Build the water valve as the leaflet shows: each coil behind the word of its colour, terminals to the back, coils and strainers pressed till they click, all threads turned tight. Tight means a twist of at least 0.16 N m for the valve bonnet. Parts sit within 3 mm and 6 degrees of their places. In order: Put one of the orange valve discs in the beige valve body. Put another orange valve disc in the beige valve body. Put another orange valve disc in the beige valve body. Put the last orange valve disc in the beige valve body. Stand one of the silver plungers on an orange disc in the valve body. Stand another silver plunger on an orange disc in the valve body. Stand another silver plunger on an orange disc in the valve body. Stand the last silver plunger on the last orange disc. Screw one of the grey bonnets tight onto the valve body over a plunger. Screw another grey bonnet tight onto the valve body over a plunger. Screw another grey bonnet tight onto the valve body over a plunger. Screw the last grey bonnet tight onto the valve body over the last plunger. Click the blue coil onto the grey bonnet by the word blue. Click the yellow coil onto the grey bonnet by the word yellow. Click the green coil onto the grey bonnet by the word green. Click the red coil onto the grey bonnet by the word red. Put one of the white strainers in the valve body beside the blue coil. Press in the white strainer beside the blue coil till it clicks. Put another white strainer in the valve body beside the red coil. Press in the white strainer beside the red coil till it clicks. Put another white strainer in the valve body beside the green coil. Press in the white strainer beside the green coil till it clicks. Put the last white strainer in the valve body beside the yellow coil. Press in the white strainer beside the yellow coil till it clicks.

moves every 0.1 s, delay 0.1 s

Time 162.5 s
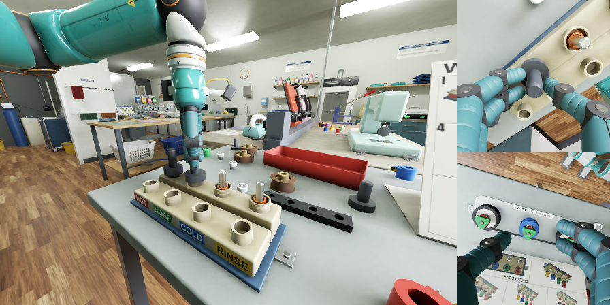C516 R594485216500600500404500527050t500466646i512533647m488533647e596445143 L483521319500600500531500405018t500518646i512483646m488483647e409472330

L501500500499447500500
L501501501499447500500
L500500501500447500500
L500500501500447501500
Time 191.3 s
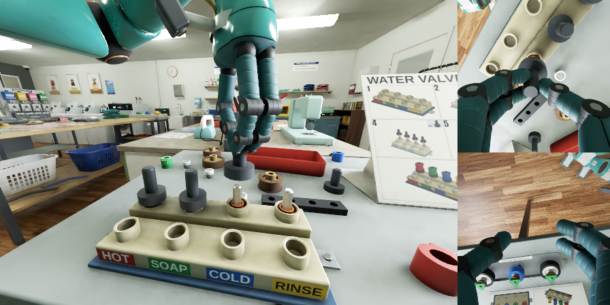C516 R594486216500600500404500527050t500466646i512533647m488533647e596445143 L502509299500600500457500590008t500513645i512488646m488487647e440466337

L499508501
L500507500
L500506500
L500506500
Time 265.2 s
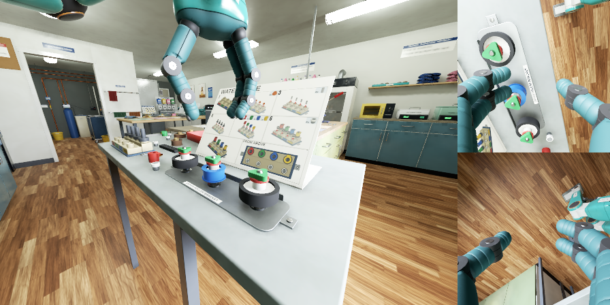C516 R597488179500600500401500486050t500466646i512533647m488533647e572444111 L495499306500600500413500451049t500534646i512467647m488468646e425449332

B509475542
B510474545
B511473547
B512471549
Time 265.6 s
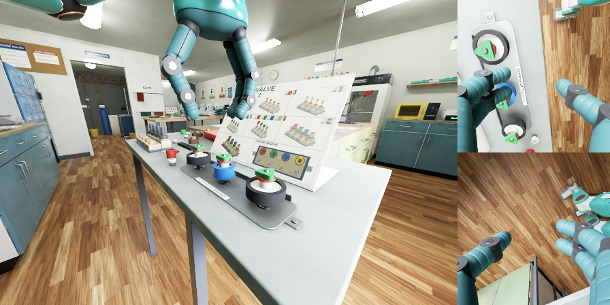C516 R597488179500600500401500486050t500466646i512533647m488533647e572444111 L495499306500600500413500451049t500534646i512467647m488468646e425449332

B512470551
B512469553
B512468554
B513467557
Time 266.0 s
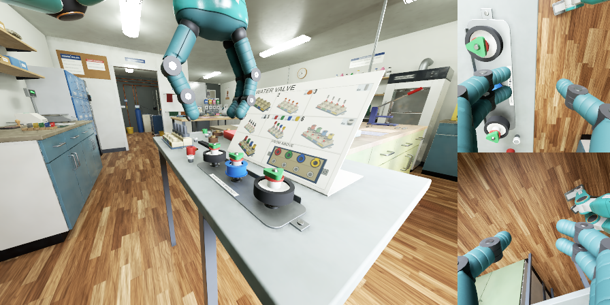C516 R597488179500600500401500486050t500466646i512533647m488533647e572444111 L495499306500600500413500451049t500534646i512467647m488468646e425449332

B514466559
B514465560
B515464562
B515463563
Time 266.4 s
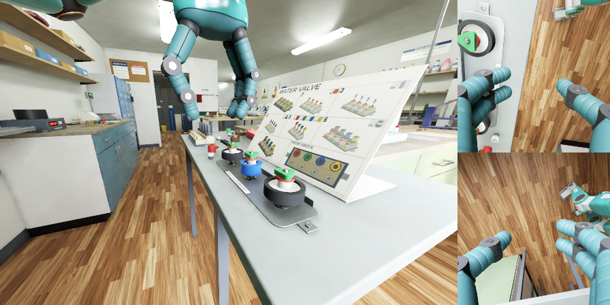C516 R597488179500600500401500486050t500466646i512533647m488533647e572444111 L495499306500600500413500451049t500534646i512467647m488468646e425449332

B515463564
B515462565
B516461566
B516461566
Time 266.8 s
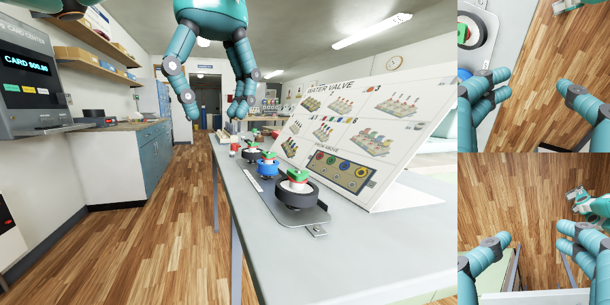C516 R597488179500600500401500486050t500466646i512533647m488533647e572444111 L495499306501600500413500451049t500534646i512467647m488468646e425449332

B516461567
B516461569
B517461569
B517460568
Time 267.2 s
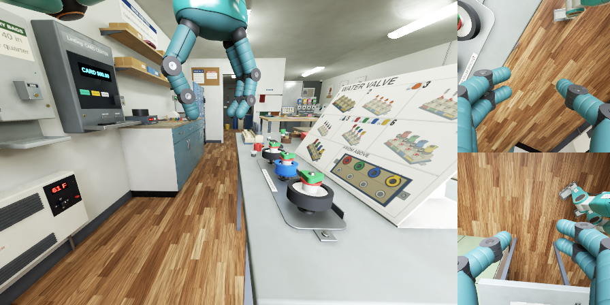C516 R597488179500600500401500486050t500466646i512533647m488533647e572444111 L495499306500600500413500451049t500534646i512467647m488468646e425449332

B516460568
B516460568
B516461568
B517461568
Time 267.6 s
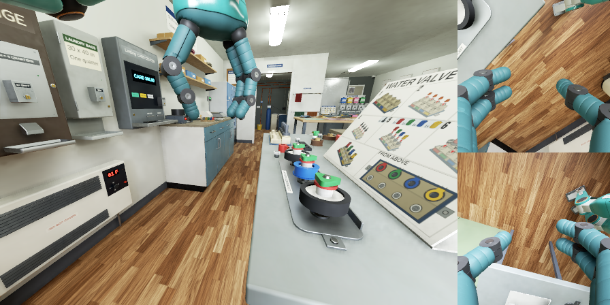C516 R597488179500600500401500486050t500466646i512533647m488533647e577444112 L495499306500600500413500451049t500534646i512467647m488468646e423449329

B516461568
B516461567
B516461566
B516461566
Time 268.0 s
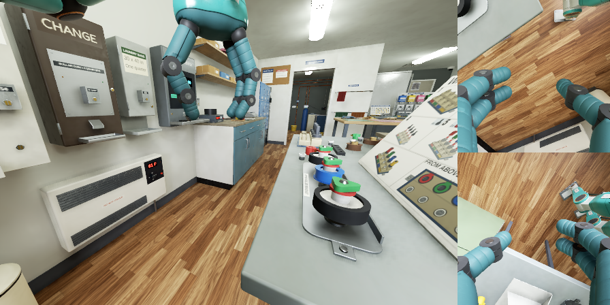C516 R597488179500600500401500486050t500466646i512533647m488533647e576444112 L495499306500600500413500451049t500534646i512467647m488468646e423449329

B515463564
B515464563
B515464563
B514464561
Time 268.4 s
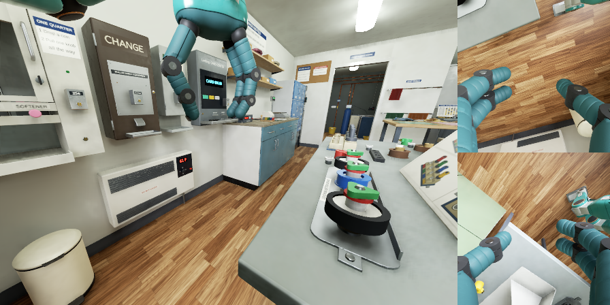C516 R597488179500600500401500486050t500466646i512533647m488533647e572444111 L495499306500600500413500451049t500534646i512467647m488468646e425449332

B514465559
B513466558
B513468556
B513469554
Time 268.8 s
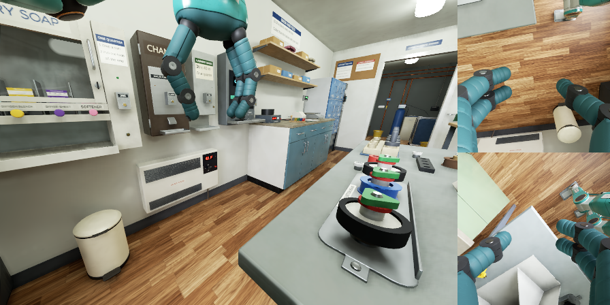C516 R597488179500600500401500486050t500466646i512533647m488533647e572444111 L495499306500600500413500451049t500534646i512467647m488468646e424449332

B512470552
B511471550
B511471548
B510473546
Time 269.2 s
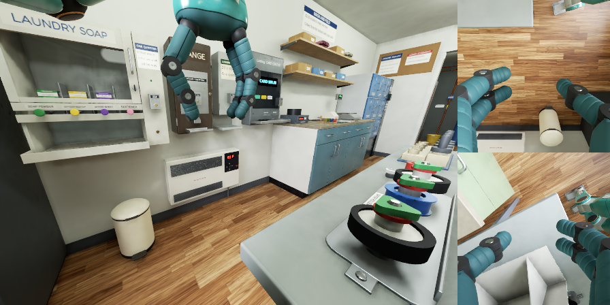C516 R597488179500600500401500486050t500466646i512533647m488533647e572444111 L495499306500600500413500451049t500534646i512467647m488468646e424449332

B510475543
B509476541
B509477538
B508479535
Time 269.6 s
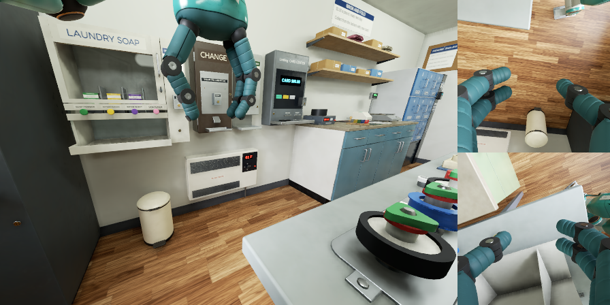C516 R597488179500600500401500486050t500466646i512533647m488533647e572444110 L495499306500600500413500451049t500534646i512467647m488468646e425449332

B507481533
B506482530
B506484527
B506486525
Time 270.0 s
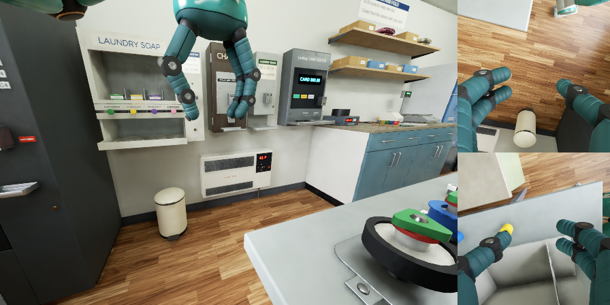C516 R597488179500600500401500486050t500466646i512533647m488533647e572444111 L495499306500600500413500451049t500534646i512467647m488468646e425449332

B505487522
B504489519
B503491515
B502492513
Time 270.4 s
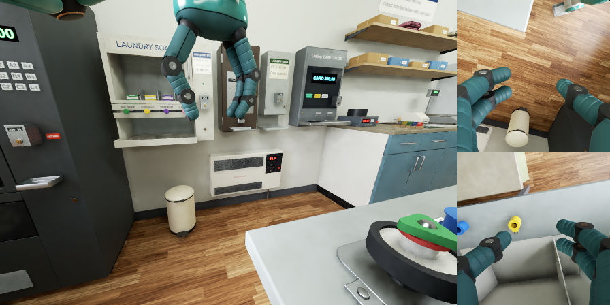C516 R597488179500600500401500486050t500466646i512533647m488533647e572444110 L495499306500600500413500451049t500534646i512467647m488468646e424449332

B502494510
B502496506
B501498503
hold
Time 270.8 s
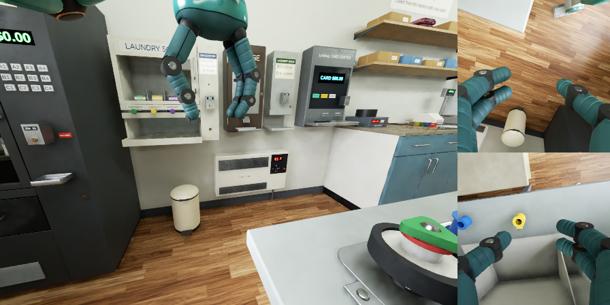C516 R597488179500600500401500486050t500466646i512533647m488533647e572444111 L495499306500600500413500451049t500534646i512467647m488468646e425449332

hold
hold
hold
hold
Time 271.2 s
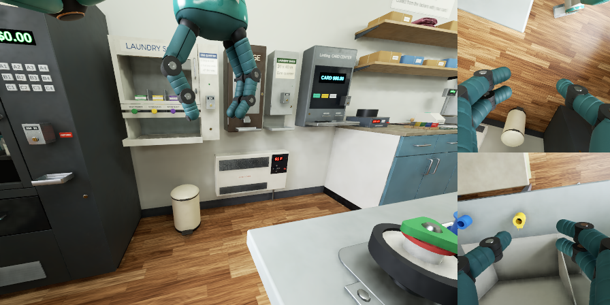C516 R597488179500600500401500486050t500466646i512533647m488533647e572444110 L495499306500600500413500451049t500534646i512467647m488468646e425449332

R506504502500502500500
R512508505500505500500
R520514508500508500500
R527518511500510500500
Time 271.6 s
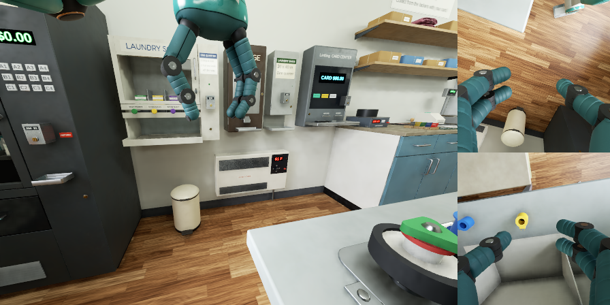C516 R599490180500600500401500489050t500466646i512533647m488533647e574445112 L495499306500600500413500451049t500534646i512467647m488468646e425449332

R534523513500510500500
R540527516500510499500
R542529516500510499500
R542529516500509499500
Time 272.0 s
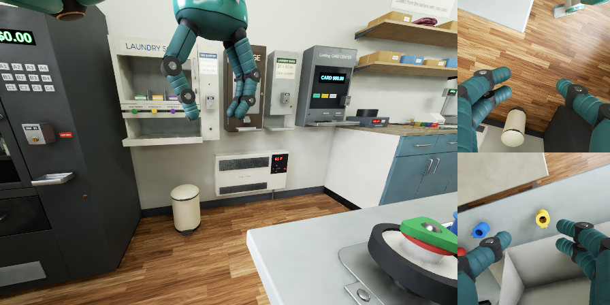C516 R614499186499600500400499504050t500466646i512533647m488533647e582447119 L495499306500600500413500451049t500534646i512467647m488468646e425449332

R543529517500510499500
R542528517500510499500
R541527516500510499500
R539526515501510499500e517513527
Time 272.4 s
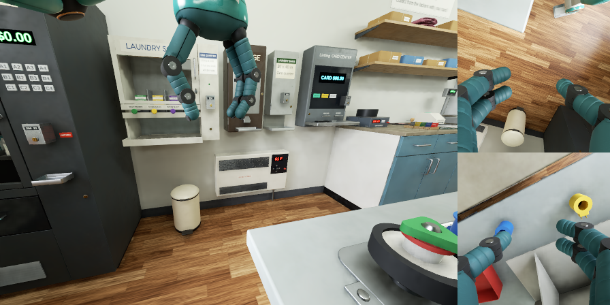C516 R632512193499600500402499519050t500466646i512533647m488533647e592453130 L495499306500600500413500451049t500534646i512467647m488468646e425449332

R532522513501510499500e514510525
R525517511500509499500
R518512507500508499500
R511507504500507499500
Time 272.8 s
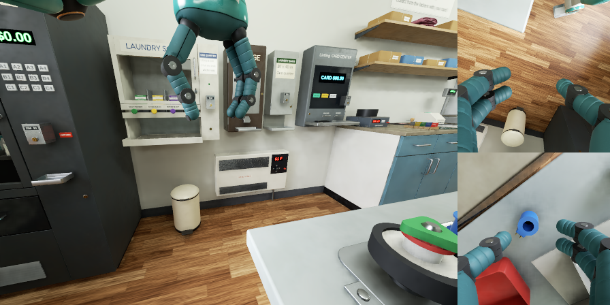C516 R646521199499600500406499533050t500466646i512533647m488533647e599458141 L495499306500600500413500451049t500534646i512467647m488468646e425449332

R505503502
hold
hold
hold
R499507500
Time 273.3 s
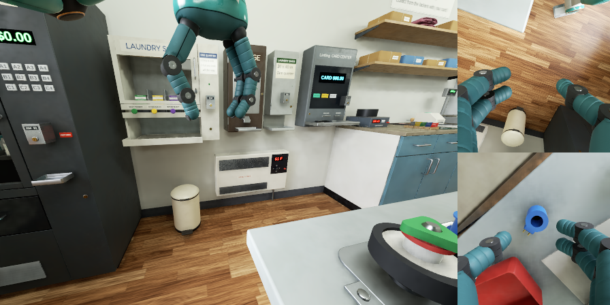C516 R650523200500600500408500539050t500466646i512533647m488533647e600460144 L495499306500600500413500451049t500534646i512467647m488468646e425449332

R499515501
R499522501
R499524501
R499522500
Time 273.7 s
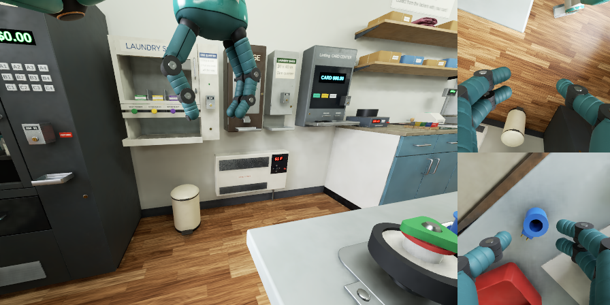C516 R649528200500600500408500539050t500466646i512533647m488533647e601462144 L495499306500600500413500451049t500534646i512467647m488468646e425449332

R500517500t500504500i500496500m500496500
R500512500t500511497i500492498m500492498
R500508500t500504500i500497500m500497500
Rt500513497i500490498m500490498
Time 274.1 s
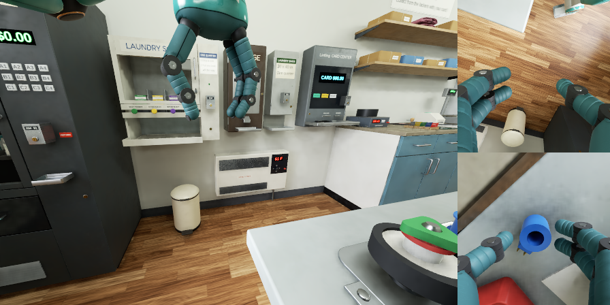C516 R649537200500600500408500539042t500470645i512530646m488530646e601465144 L495499306500600500413500451049t500534646i512467647m488468646e425449332

R500501500t500497501i500501501m500501501
hold
hold
Rt500504500i500495500m500495500
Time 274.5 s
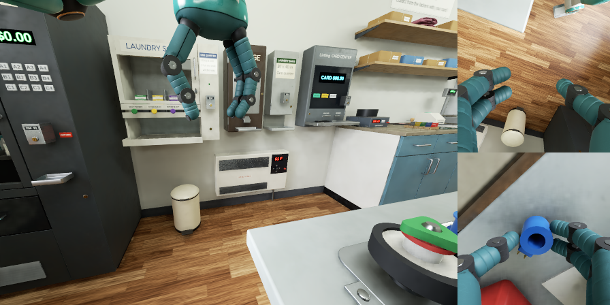C516 R649538200500600500408500539036t500473645i512526646m488527646e601465145 L495499306500600500413500451049t500534646i512467647m488468646e425449332

Rt500504500i500495500m500495500
Rt500505500i500495500m500495500
Rt500504500i500495500m500495500
Rt500504500i500495500m500495500
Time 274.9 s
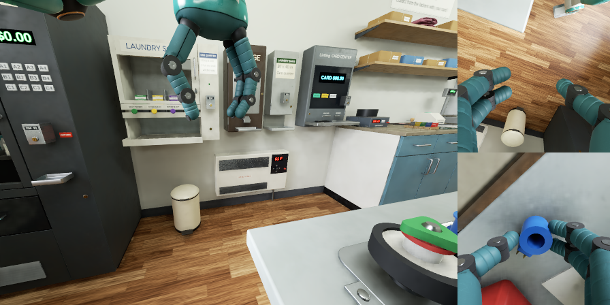C516 R649538200500600500408500539031t500476645i512523647m488523647e601465144 L495499306500600500413500451049t500534646i512467647m488468646e425449332

Rt500499500i500498500m500499500
Rt500503499i500498499m500498499
Rt500507498i500496498m500495498
Rt500510497i500494498m500494498
Rm500494498
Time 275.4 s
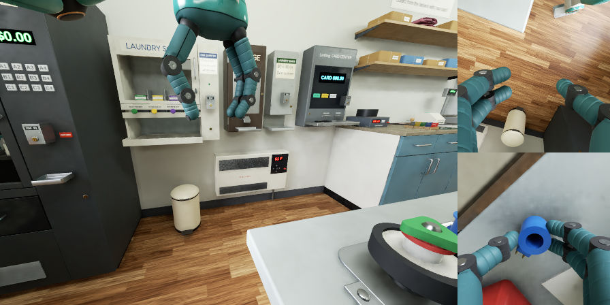C516 R649538200500600500408500539028t500477645i512521647m488521647e601465144 L495499306500600500413500451049t500534646i512467647m488468646e425449332

R500497500m500493498
R500492500i500494498
R500484500
R499476498
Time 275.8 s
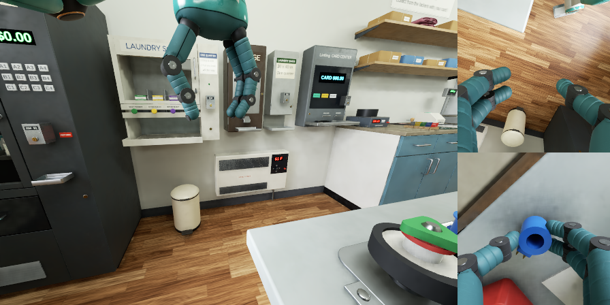C516 R649536200500600500408500539026t500478645i512521646m488521647e601464144 L495499306500600500413500451049t500534646i512467647m488468646e425449332

R496465497
R493455496
R490448496e493479492
R487445496e493479493
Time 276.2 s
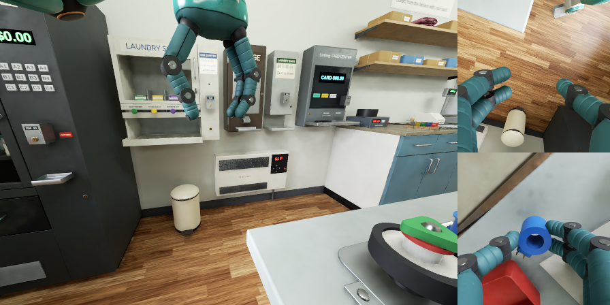C516 R647522199500600500408500539026t500478645i512520646m488521647e599459142 L495499306500600500413500451049t500534646i512467647m488468646e425449332

R484443497500502501500e493481494
R483443497500504501500
R483441496500506500500
R483444496500508500500
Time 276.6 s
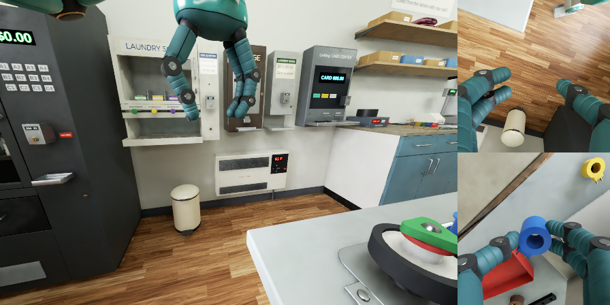C516 R641497197500600500409500541026t500478645i512520646m488521647e596451139 L495499306500600500413500451049t500534646i512467647m488468646e425449332

R482445501500509501500
R480446508500510501500
R479454522500510501500e502482522
R478467537500510500500e503480530
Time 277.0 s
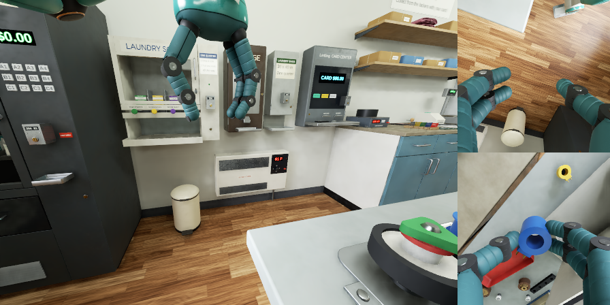C516 R634476197500600500414500551026t500478645i512520646m488521647e595445141 L495499306500600500413500451049t500534646i512467647m488468646e425449332

R478480549500509500500e502479535
R479492554500509500500e499476537
R482503557500510500500e500483540
R484511557500510500500e502493541
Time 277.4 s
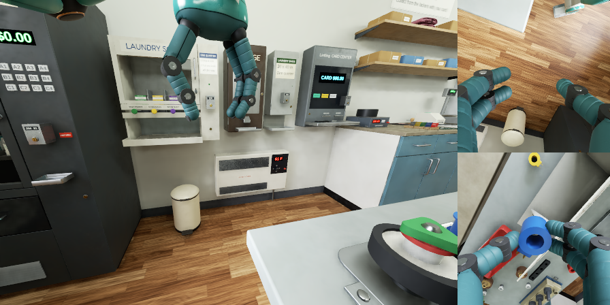C516 R625463214500600500422500563026t500478645i512520646m488521647e596436155 L495499306500600500413500451049t500534646i512467647m488468646e425449332

R486518555500509500500e503501541
R489525551501509500500e503505538
R491532549501509500500e502508536
R493538546501510500500e502512535
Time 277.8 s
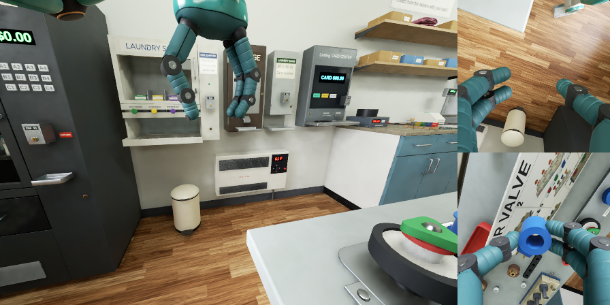C516 R618470241500600500434500575026t500478645i512520646m488521647e597434173 L495499306500600500413500451049t500534646i512467647m488468646e425449332

R495539544501510500500e500514535
R495538542501509500500e498515535
R495536537500509500500e497515533
R496531531500509500500
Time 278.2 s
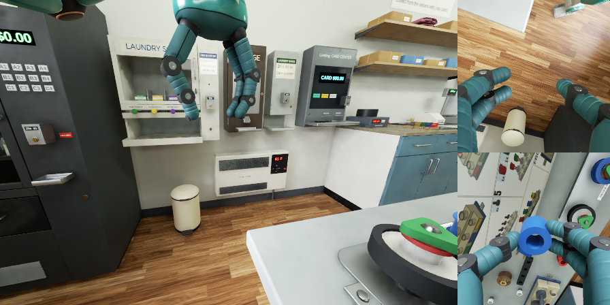C516 R615487260500600500446500584026t500478645i512520646m488521647e597441189 L495499306500600500413501451049t500534646i512467647m488468646e424449332

R498522524501509500500
R498513516501507500500
R499508509500505499500
R500503503500502499500
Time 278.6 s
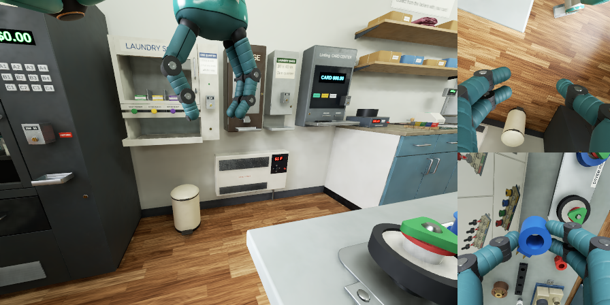C516 R614497271500600500456500590026t500478645i512520646m488521647e595445199 L495499306500600500413500451049t500534646i512467647m488468646e425449332

hold
hold
R500500500
hold
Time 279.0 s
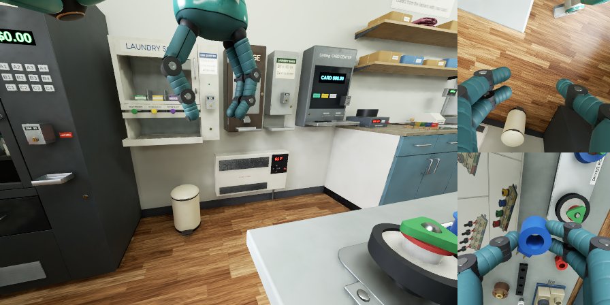C516 R614498272500600500458500591026t500478645i512520646m488521647e595446200 L495499306500600500413500451049t500534646i512467647m488468646e425449332

B500502499
B500505497
B500508495
B500510493
B501512492
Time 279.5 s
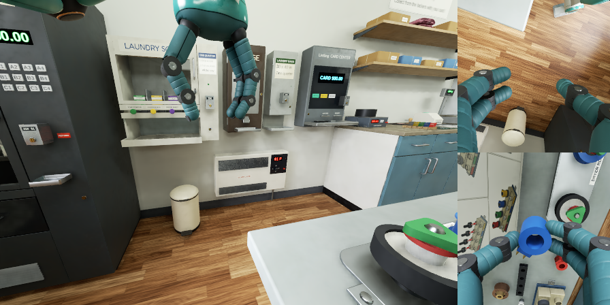C516 R614498272500600500458500591026t500478645i512520646m488521647e595446200 L495499306500600500413500451049t500534646i512467647m488468646e425449332

B501515490
R500500500 B501517489
B500519487
B500521486
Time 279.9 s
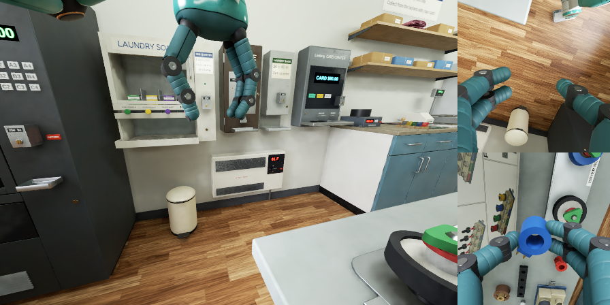C516 R614498272500600500458500591026t500478645i512520646m488521647e595446200 L495499306500600500413500451049t500534646i512467647m488468646e424449332

B501524485
B502526484
B501528482
B501529481
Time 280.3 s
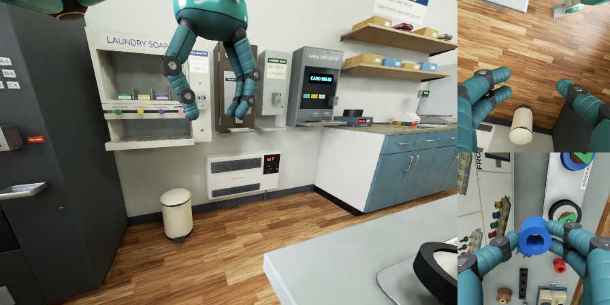C516 R614498272500600500458500591026t500478645i512520646m488521647e595446200 L495499306500600500413500451049t500534646i512467647m488468646e425449332

B501530480
B502532479
B502534478
B502536477
